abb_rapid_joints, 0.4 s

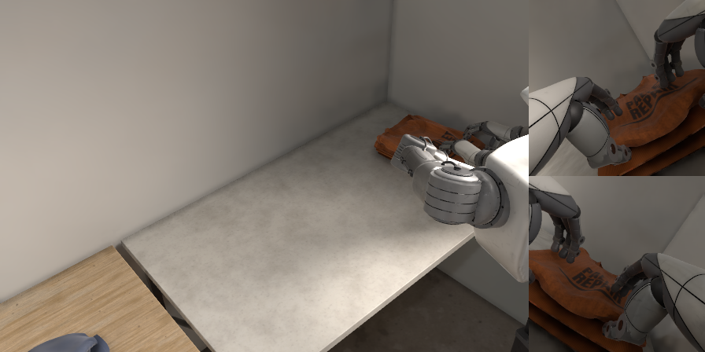R joints 6 45 -16 110 48 -28 1, 649 -317 79, 47 31 -83, 76 34 56, 52, tips 13 16 134, 25 83 136, 6 85 135, -11 83 132. L joints 75 -5 -106 79 13 -101 131, 608 -201 79, 55 5 -83, -81 -21 -55, 52, tips 13 -16 134, 25 -83 135, 7 -85 135, -12 -85 132. Torso joints 746. Base. Camera -614 861 1195, 77 -23 -60, -35 -93 -8
T_ROB_R: MoveAbsJ [6.4,45.0,-15.9,109.8,48.5,-27.6,1.3], vmax, fine, tool0;
T_ROB_R: g_MoveTo 51.6;
T_ROB_R: Set_thumb [12.9,16.2,133.8];
T_ROB_R: Set_index [24.9,82.9,135.9];
T_ROB_R: Set_middle [6.3,85.0,135.2];
T_ROB_R: Set_ring [-11.3,83.1,132.0];
T_ROB_L: MoveAbsJ [75.4,-4.6,-105.8,78.7,13.5,-101.3,131.3], vmax, fine, tool0;
T_ROB_L: g_MoveTo 52.4;
T_ROB_L: Set_thumb [12.8,-15.6,134.1];
T_ROB_L: Set_index [25.2,-83.5,135.5];
T_ROB_L: Set_middle [6.8,-85.0,135.1];
T_ROB_L: Set_ring [-11.8,-85.0,131.8];
Set_torso [745.9];
Set_base [0.0,0.0,0.0];

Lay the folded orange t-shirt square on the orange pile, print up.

T_ROB_R: MoveAbsJ [6.7,45.5,-14.8,111.7,47.9,-29.6,3.1], vmax, fine, tool0;
T_ROB_R: g_MoveTo 54.0;
T_ROB_R: Set_thumb [12.9,15.1,134.0];
T_ROB_R: Set_index [24.4,85.8,135.7];
T_ROB_R: Set_middle [6.3,86.2,135.2];
T_ROB_R: Set_ring [-11.1,86.7,131.7];
T_ROB_L: MoveAbsJ [76.3,-3.6,-104.1,80.7,13.6,-102.6,130.2], vmax, fine, tool0;
T_ROB_L: g_MoveTo 53.9;
T_ROB_L: Set_thumb [12.7,-15.4,133.8];
T_ROB_L: Set_index [24.5,-86.2,135.2];
T_ROB_L: Set_middle [6.9,-85.6,134.9];
T_ROB_L: Set_ring [-11.6,-85.9,131.7];
